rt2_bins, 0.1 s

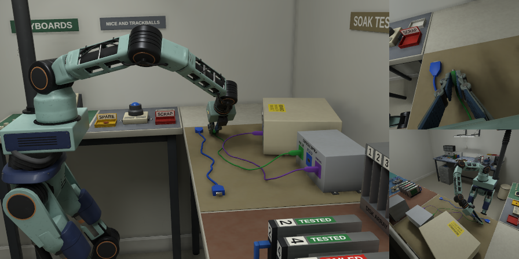R 577 209 26, -8 75 -66, 99 11 0, 12. Camera 387 -1313 481, 7 96 -28, 100 -8 -3

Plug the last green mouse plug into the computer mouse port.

0 129 125 139 128 128 120 255
